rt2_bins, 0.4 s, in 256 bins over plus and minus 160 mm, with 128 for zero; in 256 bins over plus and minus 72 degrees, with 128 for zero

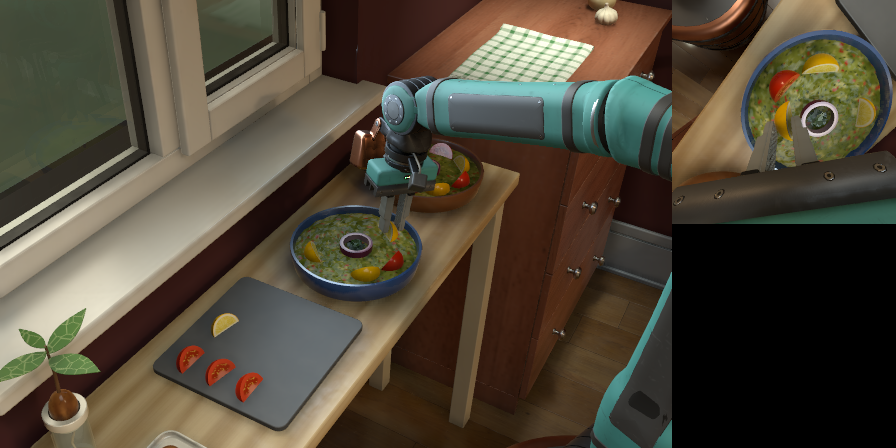R 533 -43 86, 5 12 -99, 41 90 13, 19. Camera -127 819 885, 54 -59 -60, -73 -68 0

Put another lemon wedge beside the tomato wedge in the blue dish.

0 127 118 109 128 128 119 214
